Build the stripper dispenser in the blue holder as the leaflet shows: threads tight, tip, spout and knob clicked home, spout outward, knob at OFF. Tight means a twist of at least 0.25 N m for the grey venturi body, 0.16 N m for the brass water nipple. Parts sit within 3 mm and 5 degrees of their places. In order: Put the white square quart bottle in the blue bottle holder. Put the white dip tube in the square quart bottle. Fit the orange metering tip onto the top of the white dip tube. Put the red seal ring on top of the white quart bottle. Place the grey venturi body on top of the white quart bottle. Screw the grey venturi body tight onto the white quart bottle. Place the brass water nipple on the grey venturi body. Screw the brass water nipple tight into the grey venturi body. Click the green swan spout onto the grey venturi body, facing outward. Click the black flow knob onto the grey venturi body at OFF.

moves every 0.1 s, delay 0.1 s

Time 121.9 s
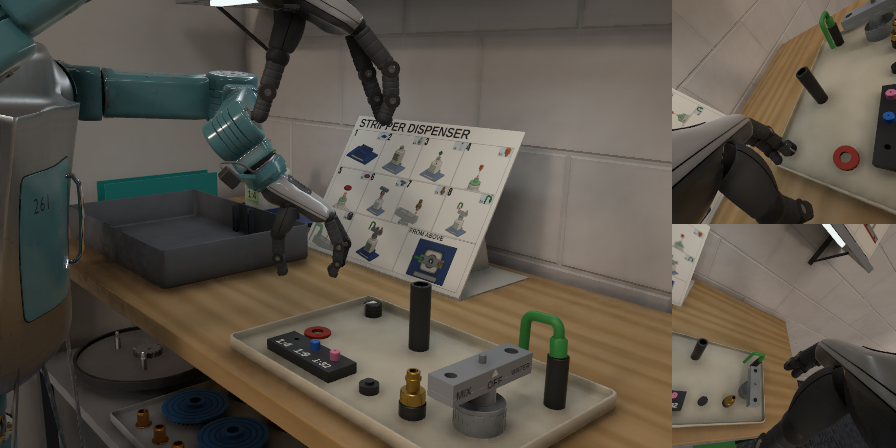C513 R501508418500600500600500510096t515488623i521606624m504606625e443493360 L495571488499600500400500499058t515490624i524417626m506417626e458514560

L507508469499510499500e505505478
L505506480499506500500
L503503491
hold
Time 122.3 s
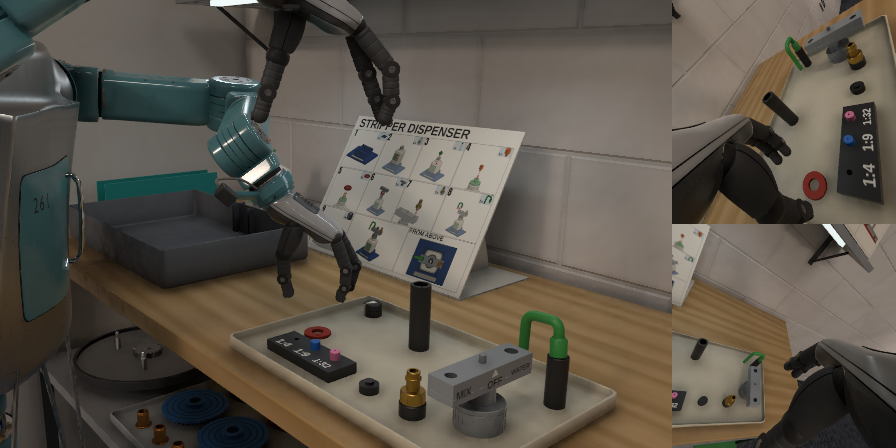C513 R501508418500600500600500510096t515488623i521606624m504606625e442493360 L497574478499600500400499509058t515490624i524417626m506417626e460516553

hold
L500505501t500496500i500503500m500503500
L501511500i500501500m500501500
L502518500t500492500i500503500m500503500
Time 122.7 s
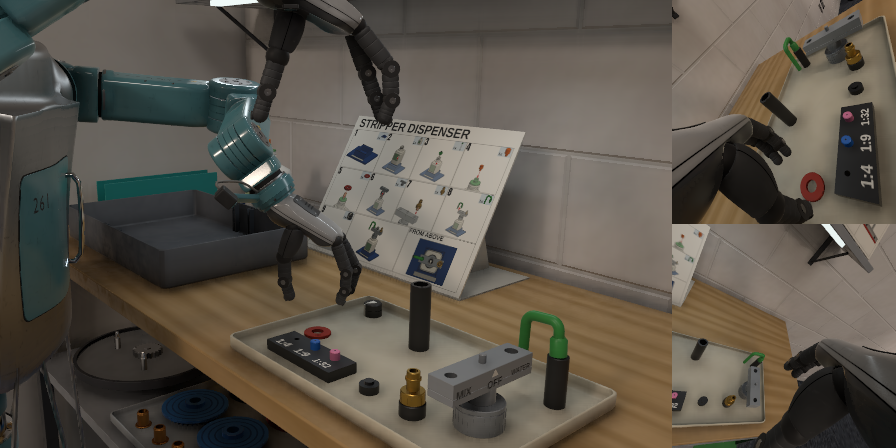C513 R501508418500600500600500510096t515488623i521606624m504606625e442493360 L498576478500600500400500509054t515487624i524418626m506419626e460517553

L502522500500501499500t500499500i500500499m500501500
L501521500t500497500i500503500m500503500
L501517501t500502500i500502500m500501500
L500511500
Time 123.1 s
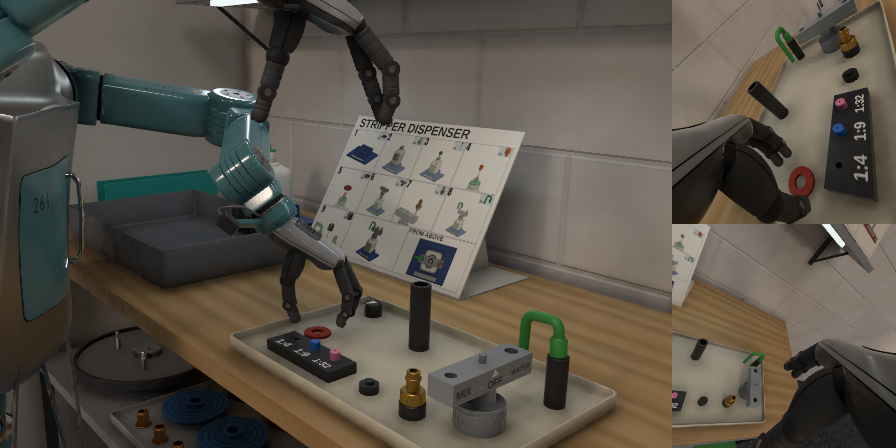C513 R501508418500600500600500510096t515488623i521606624m504606625e442493360 L498584478500600500401500510048t515484624i524420625m506421626e459522552

L500507500
hold
hold
hold
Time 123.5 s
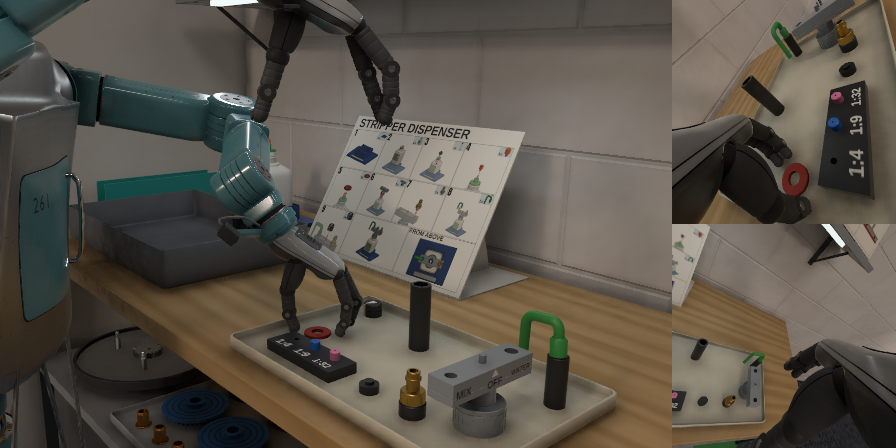C513 R501508418500600500600500510096t515488623i521606624m504606625e442493360 L498586478500600500401500510050t515485624i524421625m506421626e459524552

Lt500495500i500505500m500506500
hold
Li500505500m500506500
Lt500496500i500505500m500506500
Lt500496500i500505500m500506500
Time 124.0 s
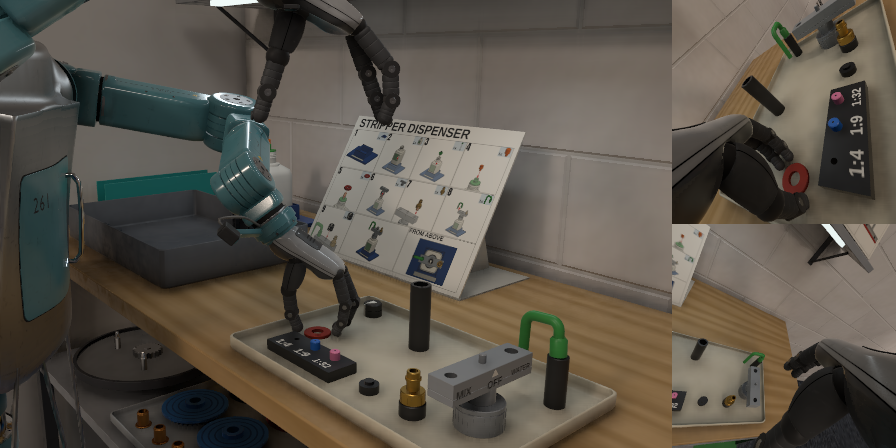C513 R501508418500600500600500510096t515488623i521606624m504606625e442493360 L498586478500600500401500510038t515480624i524427625m506428626e459524552

Lt500496500i500505500m500506500
Lt500496500i500505500m500506500
Lt500495500i500505500m500506500
Lt500500499i500505500m500500499
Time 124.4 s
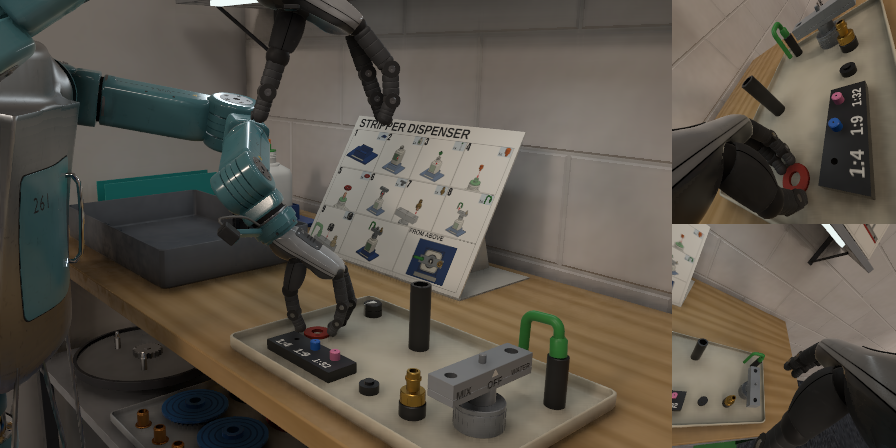C513 R501508418500600500600500510096t515488623i521606624m504606625e442493360 L498586478501600500401501510029t515477625i524433625m506434626e459524552

Lt500501500i500503500
Lt500495499m500504498
Lt501491499i499502499m500506499
L500499500t500493499
L500498500t500493499
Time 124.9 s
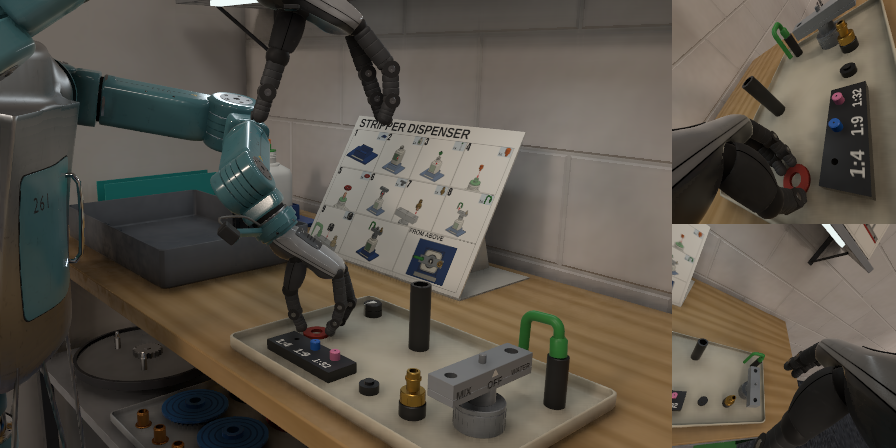C513 R501508418500600500600500510096t515488623i521606624m504606625e442493360 L498586478501600500401501510023t515474624i524436625m506436625e459523552

L500494500t500495499i500502500
L500488500e502490499
L500487500
L500489499
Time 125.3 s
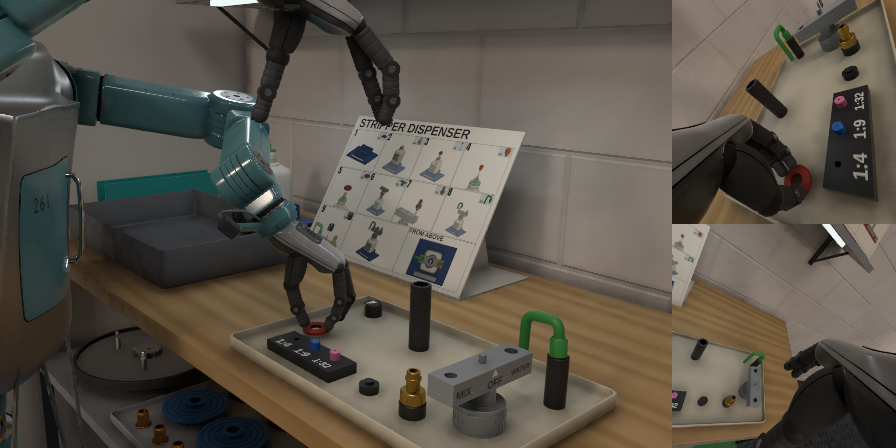C513 R501508418500600500600500510096t515488623i521606624m504606625e442493360 L498583478500600500400501510020t515472624i523438625m506437625e459521552

L500493500i500500499
Lm500504498
hold
Lt500495499
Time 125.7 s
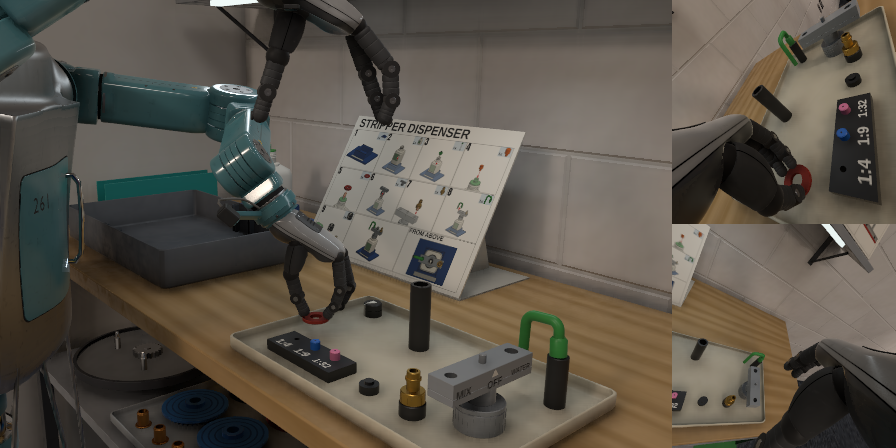C513 R501508418500600500600500510096t515488623i521606624m504606625e442493360 L498580478500600500401500510020t515472624i523438624m506436625e460519552

hold
L500500501
L498498506501499500500
L497496514501498500500
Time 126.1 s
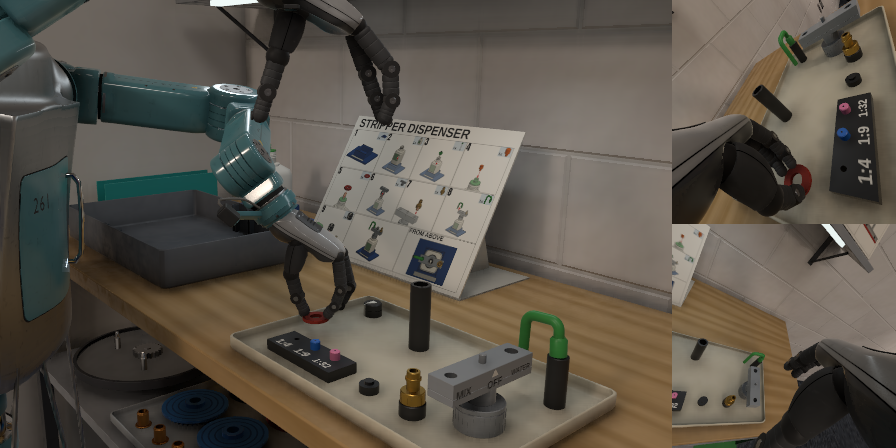C513 R501508418500600500600500510096t515488623i521606624m504606625e442493360 L498580479500600500400500510020t515472624i523438624m506436625e460519553

L495492525500496500500
L493490537500495500500
L491487548500494500500e487489542
L490485554500493500500t500494498i500501500m500505498e482486547
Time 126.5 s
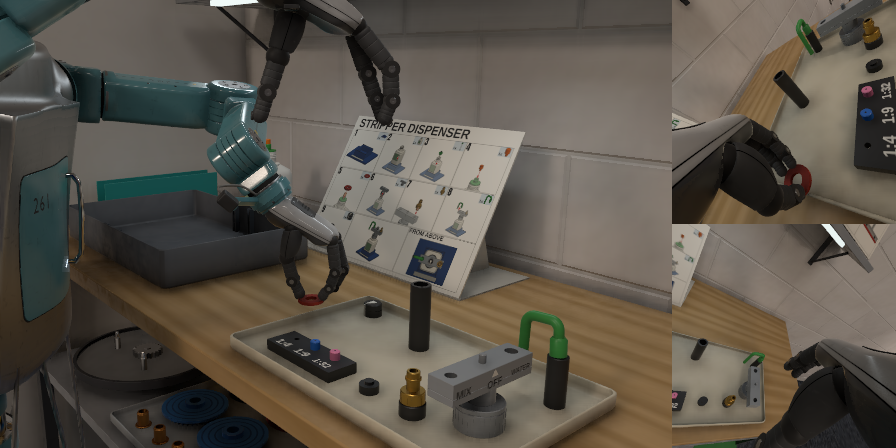C513 R501508418500600500600500510096t515488623i521606624m504606625e442493360 L496577491501600500400501504020t515472624i523438624m506436625e458518561

L489484557500492501500t500493498e477486548
L489484559500492501500e472488548
L489483559500492501500e467489547
L489483559501493501500e463490544
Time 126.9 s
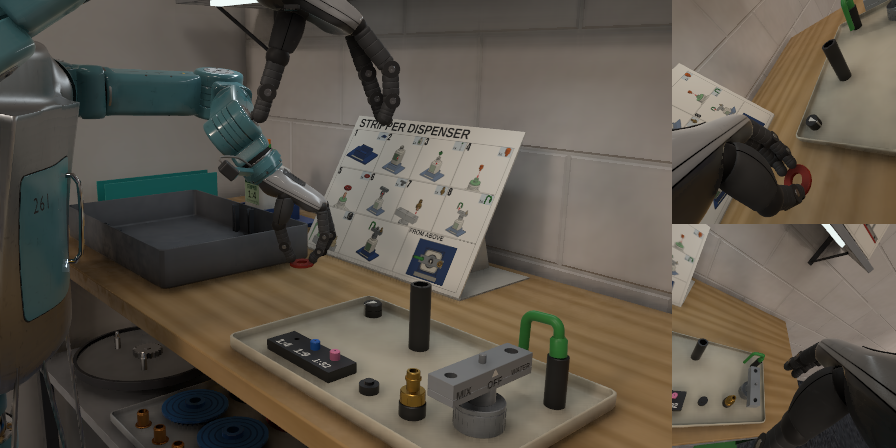C513 R501508418500600500600500510096t515488623i521606624m504606625e442493360 L490569518501600499400501491020t515472624i523438624m506436625e444512587

L489483558501493500500e460490540
L488484558501492500500e456491538
L488484559500492501500e452493534
L489483559500492501500e449494531
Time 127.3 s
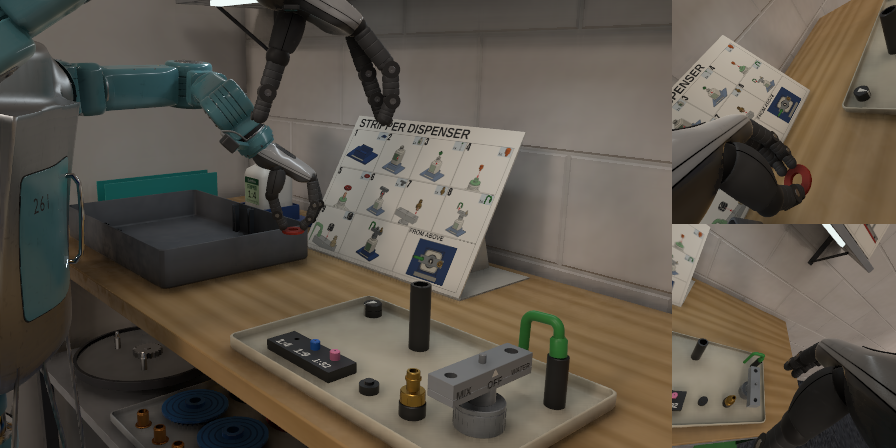C513 R501508418500600500600500510096t515488623i521606624m504606625e442493360 L485562543501600500402501481020t515472624i523438624m506436625e425508603

L489483558500492500500e450496524
L489483558501492500500
L489484558501492501500
L489484558500492501500
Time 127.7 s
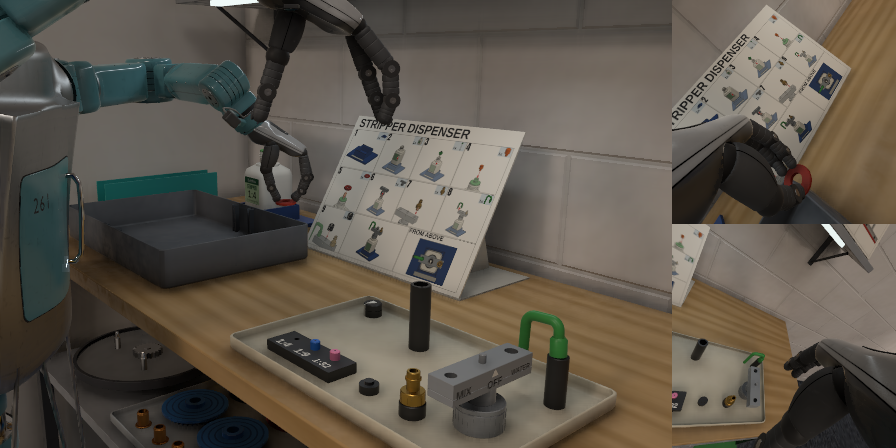C513 R501508418500600500600500510096t515488623i521606624m504606625e442493360 L481555568500600500405500469020t515472624i523438624m506436625e404507612

L489484558500492500500
L489483559501492500500
L489483559501493500500
L489483558500493500500
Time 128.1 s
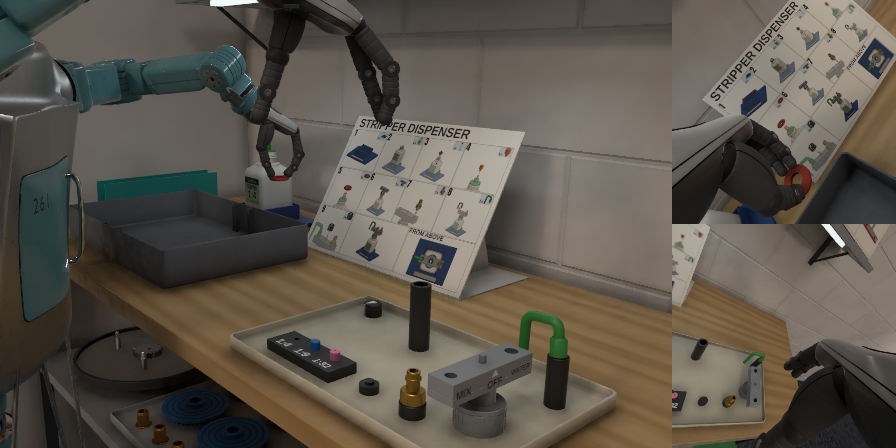C513 R501508418500600500600500510096t515488623i521606624m504606625e442493360 L476547593500600500409500459020t515472624i523438624m506436625e387508614

L489484558500492500500
L489484559501492500500
L489484559501492500500
L489484558500492500500
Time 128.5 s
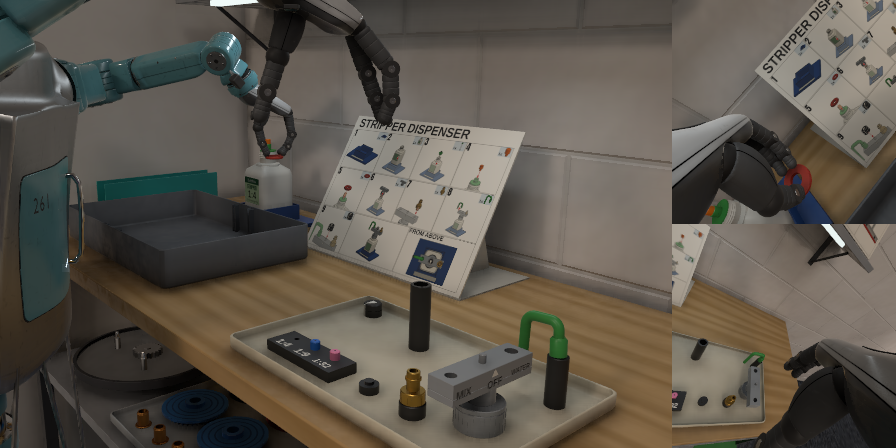C513 R501508418500600500600500510096t515488623i521606624m504606625e442493360 L471541617500600500414500449020t515472624i523438624m506436625e379509614

L489484558500492500500
L489484557501492500500
L490486550501493500500
L492489542501494500500
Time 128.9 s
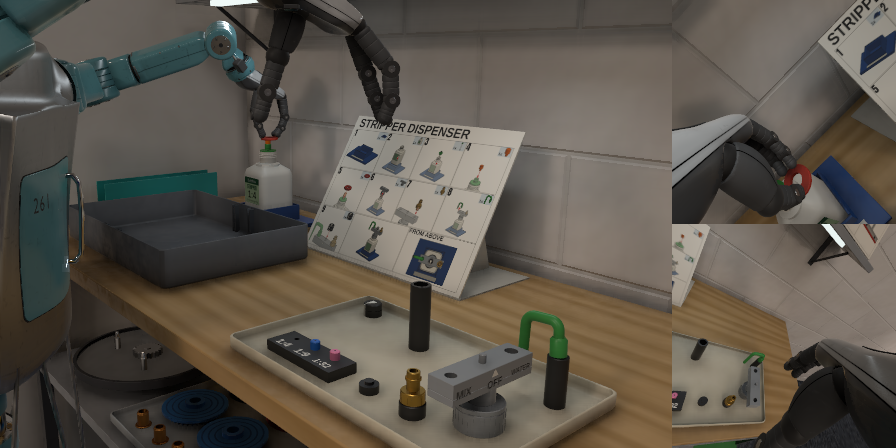C513 R501508418500600500600500510096t515488623i521606624m504606625e443493360 L466534641500600500420500440020t515472624i523438624m506436625e378508614

L495493531501496500500
L497496520501497500500
L498498510
L499499503
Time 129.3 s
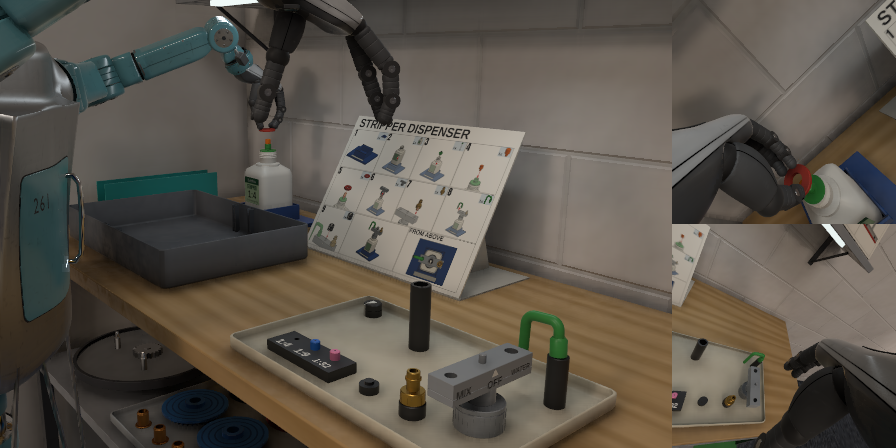C513 R501508418500600500600500510096t515488623i521606624m504606625e443493360 L464532650500600500423500437020t515472624i523438624m506436625e380508614

hold
hold
L501501500
L501503500
L501505501
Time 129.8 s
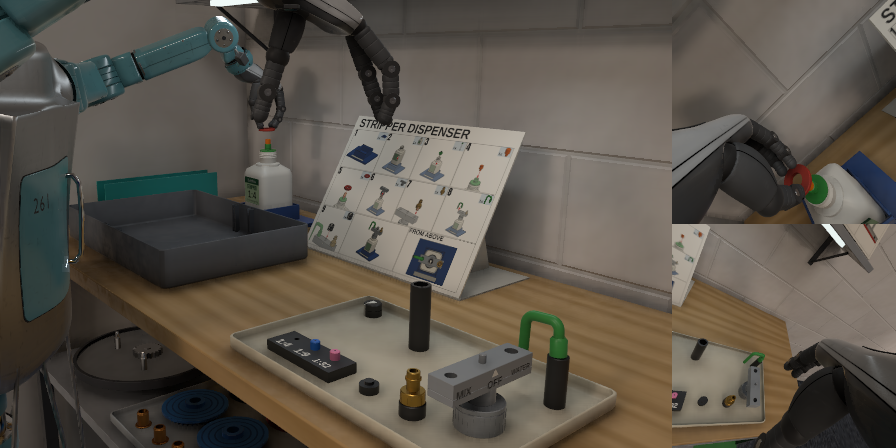C513 R501508418500600500600500510096t515488623i521606624m504606625e443493360 L464532650501600500423501436020t515472624i523438624m506436625e380508614

L501507501
L501509501
L501510501
L500511501
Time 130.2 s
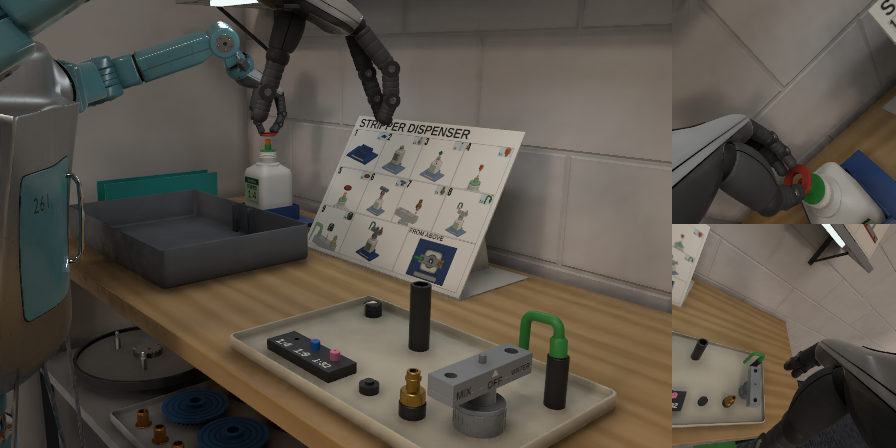C513 R501508418500600500600500510096t515488623i521606624m504606625e443493360 L465536651500600500423501436020t515472624i523438624m506436625e380508614

L500511500
L500511500500500501500
L500510500
L500509500
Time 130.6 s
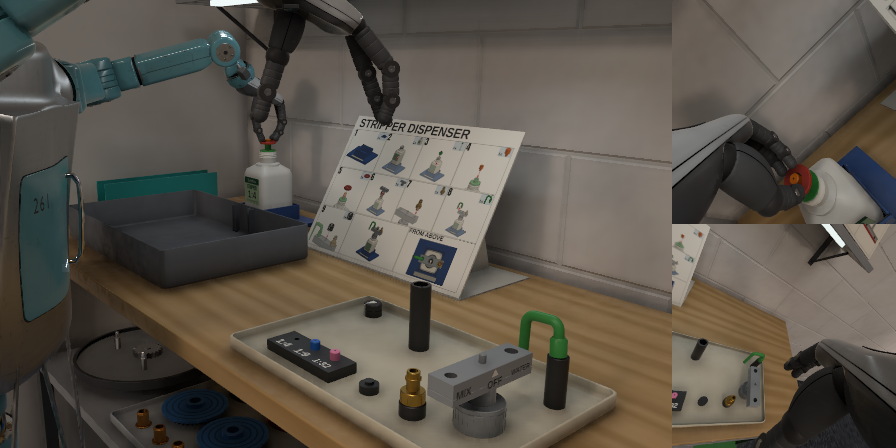C513 R501508418500600500600500510096t515488623i521606624m504606625e443493360 L465540651500600500423500436020t515472624i523438624m506436625e379509614

L500508500
L500506500
L500504500
hold
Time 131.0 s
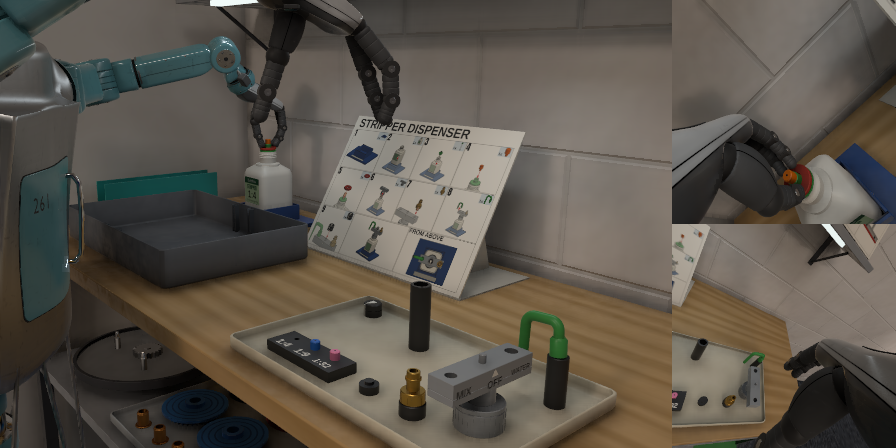C513 R501508418500600500600500510096t515488623i521606624m504606625e443493360 L465543651500600500423500437020t515472624i523438624m506436625e378509614

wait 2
Lt500498499i500497500m500500499
Lt500507500i500489501m500491500
Lt500513501i501484501m500486500
Lt500514501i500487501m500487500
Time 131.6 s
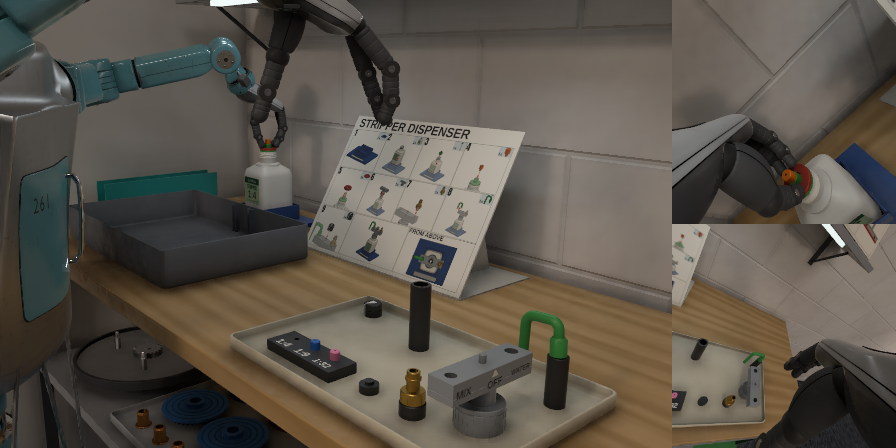C513 R501508418500600500600500510096t515488623i521606624m504606625e443493360 L465543651500600500423500436023t515472623i523434625m506434625e378509614

Lt500511501
Lt500508500m500497500
Lt500506500i500499500
hold
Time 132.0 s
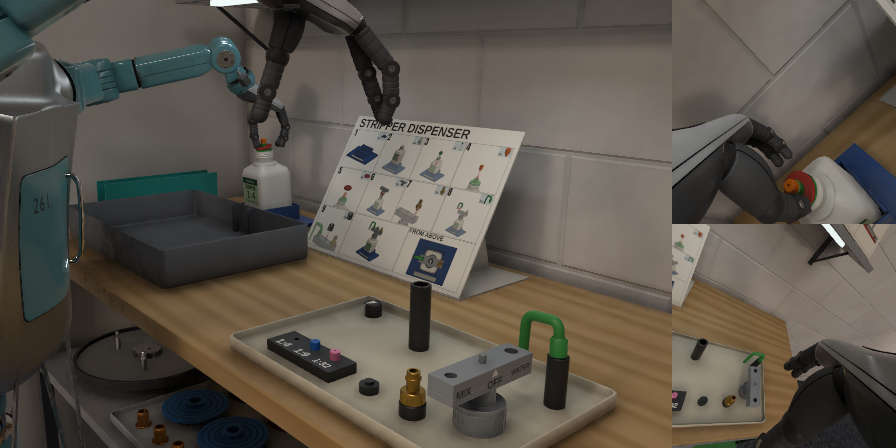C513 R501508418500600500600500510096t515488623i521606624m504606625e443493360 L465543651500600500423500437050t515486624i523421626m506421625e378509614

Lt500503500
hold
Lt500501500
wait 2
L500498500t501505500i500496500m500496500
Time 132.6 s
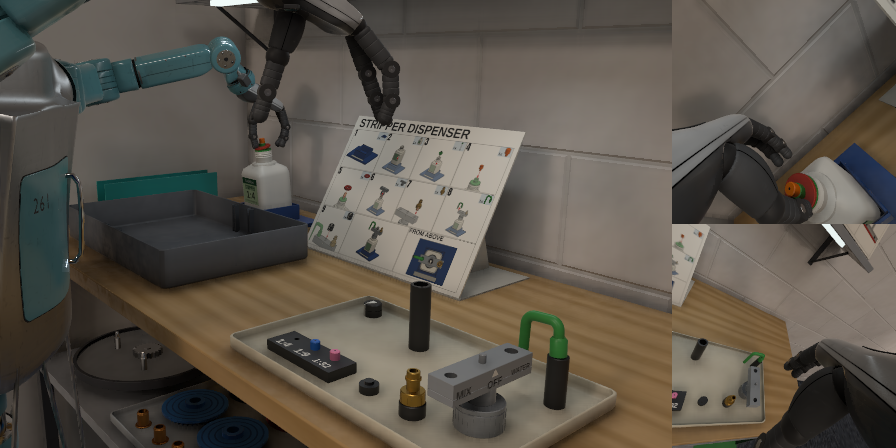C513 R501508418500600500600500510096t515488623i521606624m504606625e443493360 L465543651499600500423500436052t515488624i524421626m506421625e378509614

L500494500
L500487499t500504500
L500481498t500499500
L502478491
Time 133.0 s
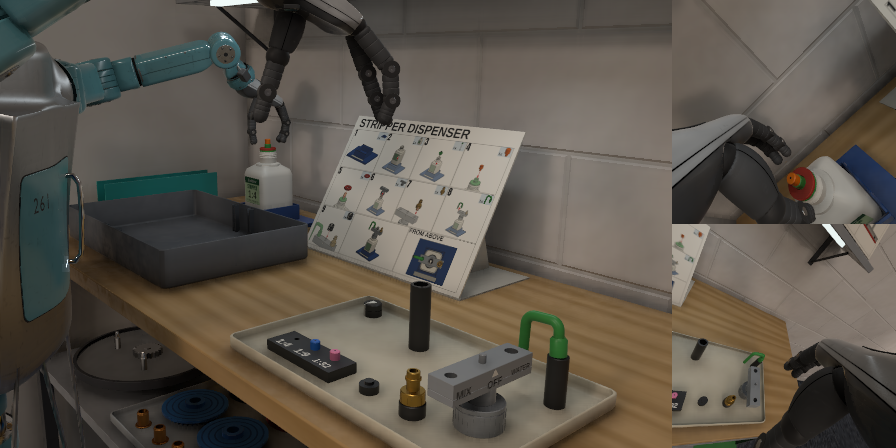C513 R501508418500600500600500510096t515488623i521606624m504606625e443493360 L465539651500600500423500436060t515492624i524417626m507417625e379509614

L503479483t500498500
L505484470
L506490459
L508495449
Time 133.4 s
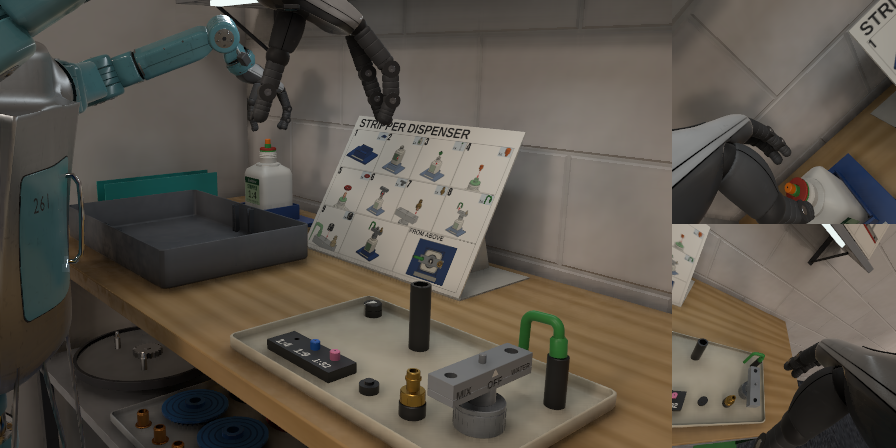C513 R501508418500600500600500510096t515488623i521606624m504606625e443493360 L466532641500600501423500436059t516491624i524417626m507417625e380508614

L509497443
L510499440
L510499440
L510499440
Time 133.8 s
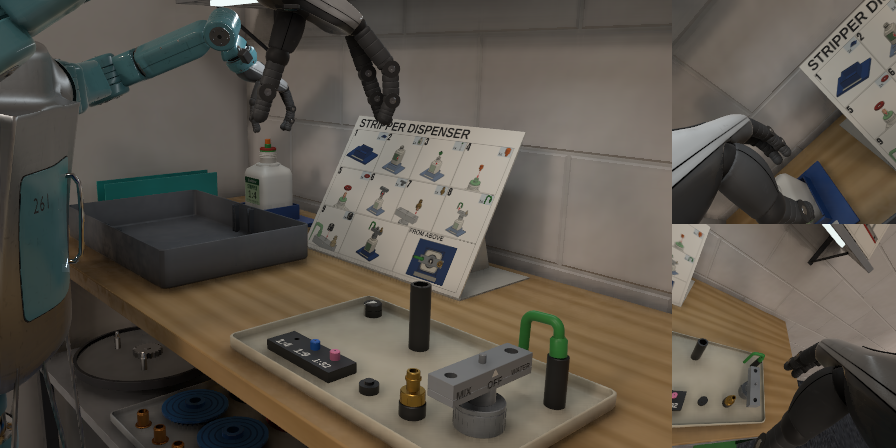C513 R501508418500600500600500510096t515488623i521606624m504606625e443493360 L471530614500600501423501436058t516490624i524417626m507417625e385507614

L510499440
L510499440e534494498
L509499441e537491496
L508498448
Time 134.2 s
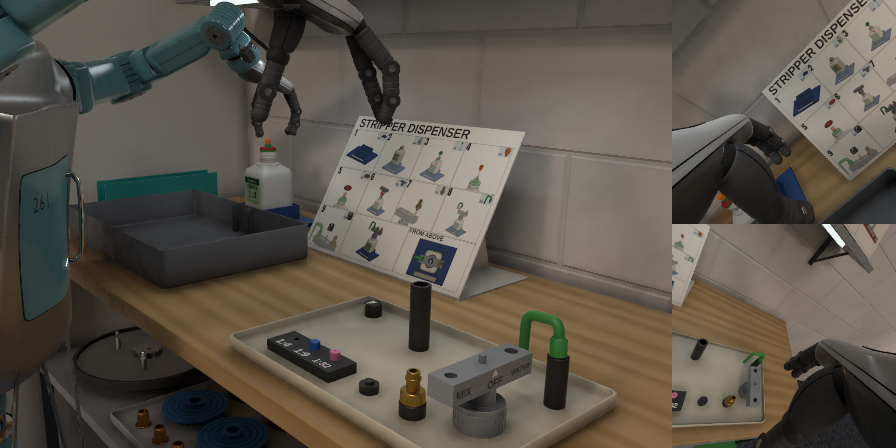C513 R501508418500600500600500510096t515488623i521606624m504606625e442492360 L475530589500600501423501436058t516490624i524417626m507417625e398505613

L507499457
L505499469
L503500480
L502500490
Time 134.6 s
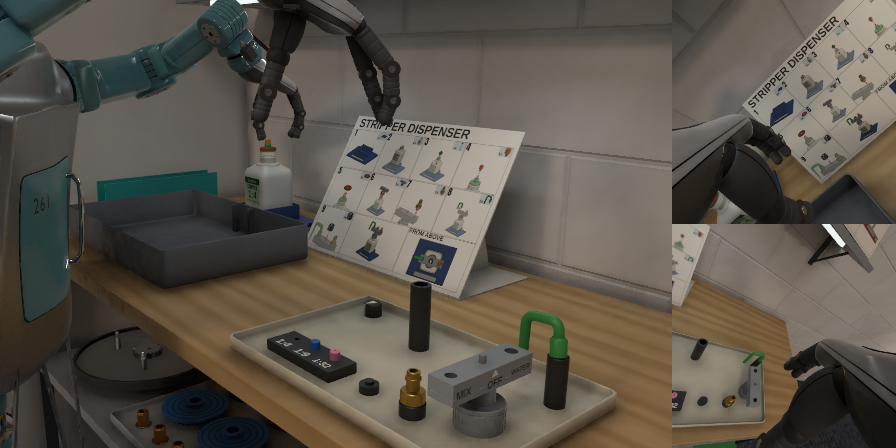C513 R501508418500600500600500510096t515488623i521606624m504606625e443493360 L477529575500600501423500436058t516490624i524417626m507417625e410503610

hold
L500500500
hold
hold
B502497500
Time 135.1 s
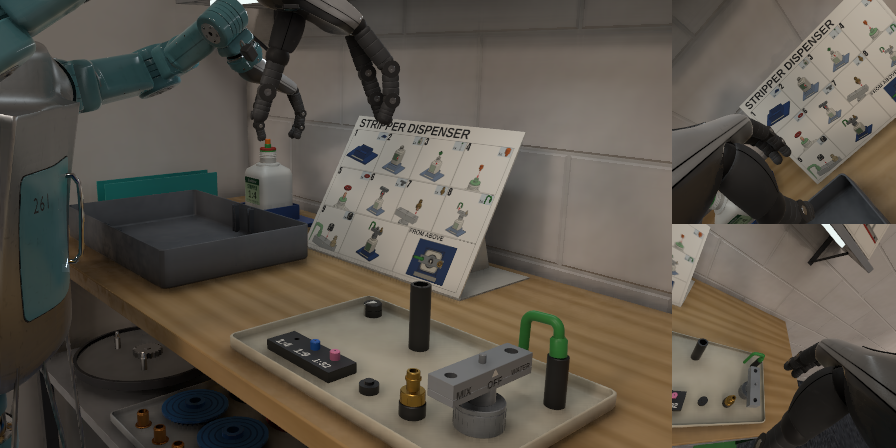C513 R501508418500600500600500510096t515488623i521606624m504606625e443493360 L477529574500600500423500436058t516490624i524417626m507417625e411503609

B509487500
B518475500
B526464500
B530457500
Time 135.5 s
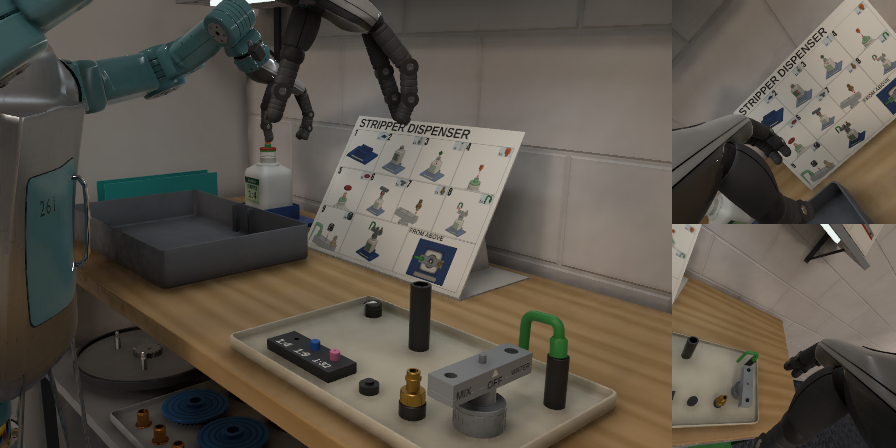C513 R507508412500600500600500510096t515488623i521606624m504606625e447493355 L483529567500600500423500436058t516490624i524417626m507417625e415503605

B531455500
B529459500
B523466500
B515477501
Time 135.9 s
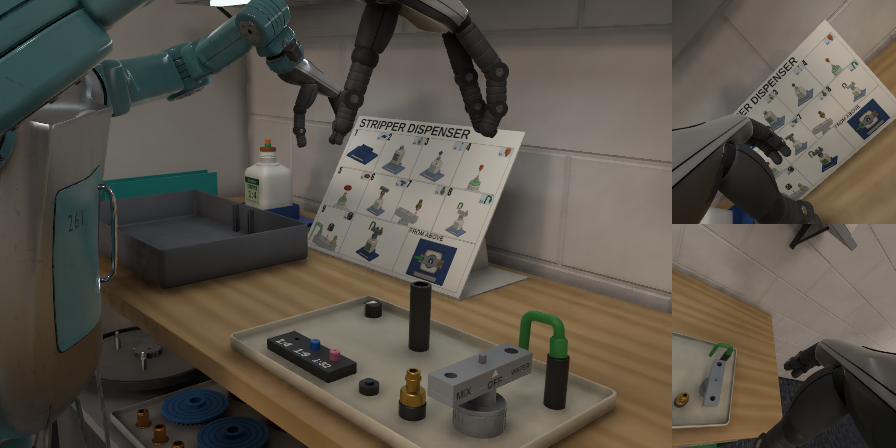C513 R524508392500600500600500510096t515488623i521606624m504606625e465493334 L500529548499600501423500437058t516490624i524417626m507417625e433503583

B507491501
hold
hold
hold
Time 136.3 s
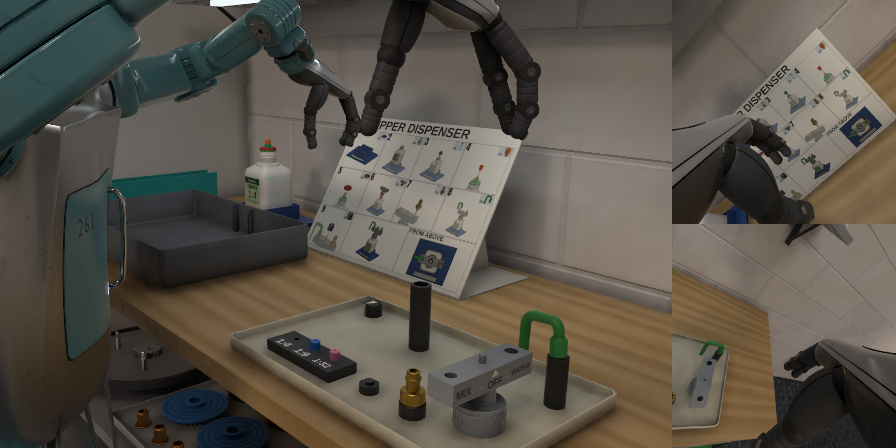C513 R525508391500600500600500510096t515488623i521606624m504606625e467493332 L501529546500600500423500436058t516490624i524417626m507417625e435503581

hold
hold
hold
hold
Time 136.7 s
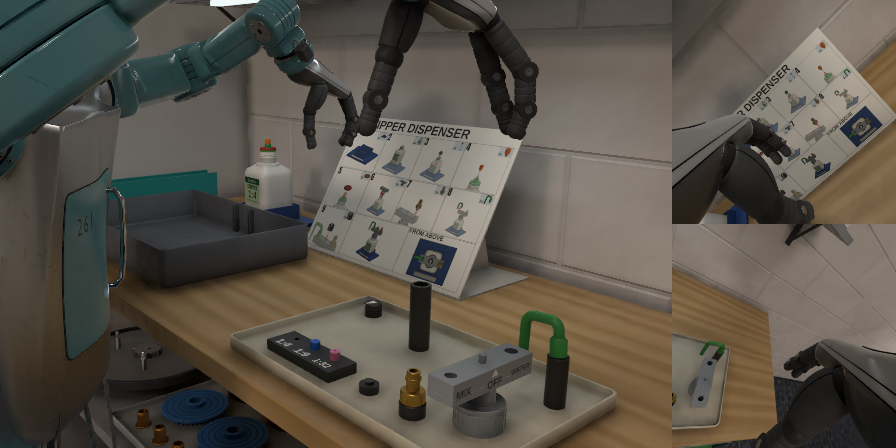C513 R525508391500600500600500510096t515488623i521606624m504606625e467493332 L501529546500600500423500436058t516490624i524417626m507417625e434503582

hold
L502502493500502500500
L505504484500506500500
L509506471500510500500
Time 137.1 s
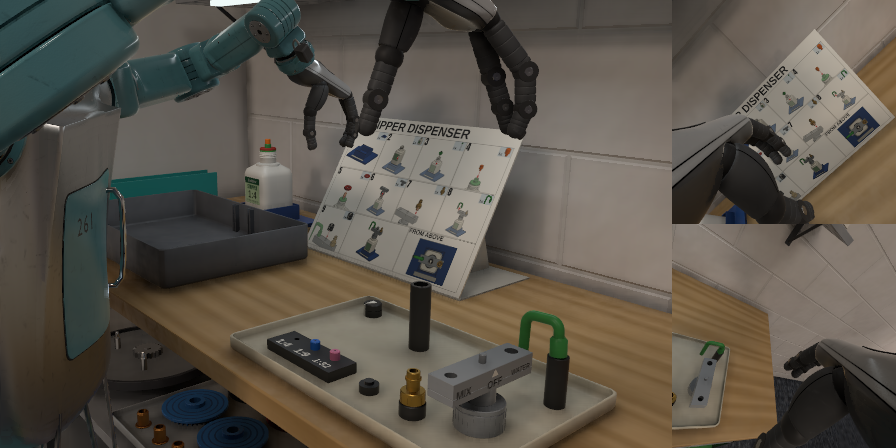C513 R525508391500600500600500510096t515488623i521606624m504606625e467493332 L502530543500600501420500439058t516490624i524417626m507417625e436503581

L513509460500514500500
L516512450500518500500
L518513443499520500500e535500481
L519514439499521500500e537500477
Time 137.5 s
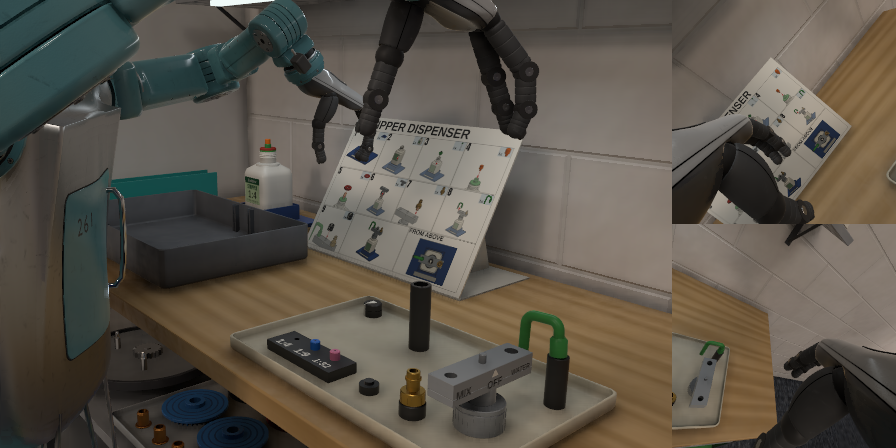C513 R525508391500600500600500510096t515488623i521606624m504606625e467493332 L508534526500600501410500457058t516490624i524417626m506417625e445503577

L519513439499522500500
L518514439500522499500
L519514439499522499500
L519514439499522500500e532507465
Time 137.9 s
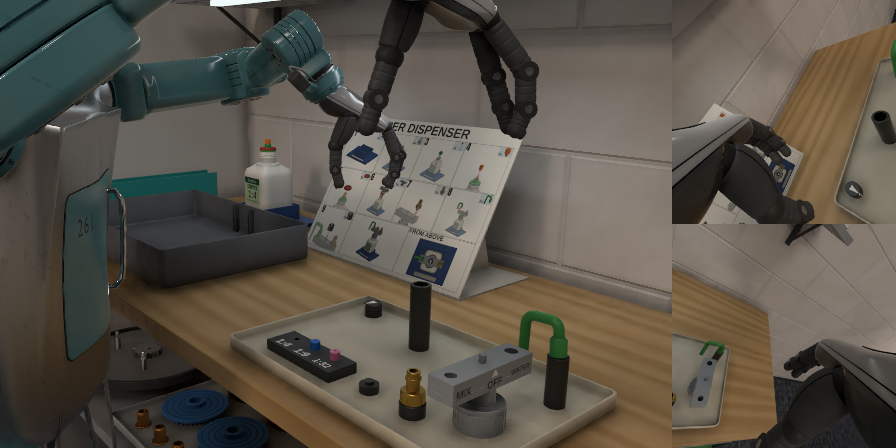C513 R525508391500600500600500510096t515488623i521606624m504606625e467493332 L516540500500600501401500487058t516490624i524417626m506417625e461504566

L519514439499521500500e529505464
L519514439499521499500e527506461
L520514439499522499500e524508461
L520514439499522499500e522509458
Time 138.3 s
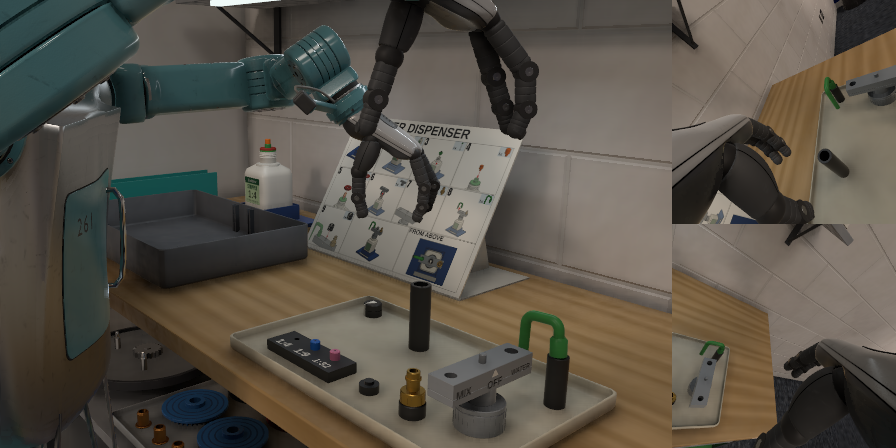C513 R525508391500600500600500510096t515488623i521606624m504606625e467493332 L525547471499600500403499523058t516490624i524417626m506417625e477507546

L519513439499522499500e519509456
L519514439500522499500e516509453
L520514439500521499500e513509449
L520514439499521499500e510510446
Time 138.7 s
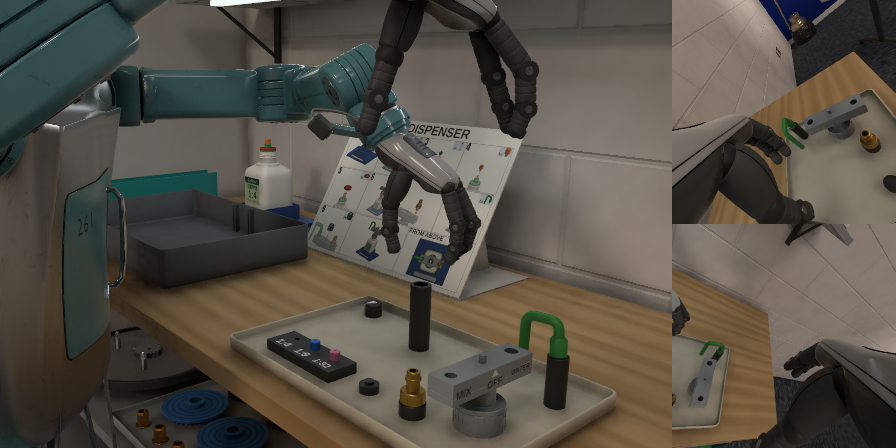C513 R525508391500600500600500510096t515488623i521606624m504606625e467493332 L532552449499600501413499549058t516490624i524417626m506417625e483510531

L519514440499521500500e505508443
L518513446499519499500e501501444
L516510454499517499500e496500448
L512506467499512499500
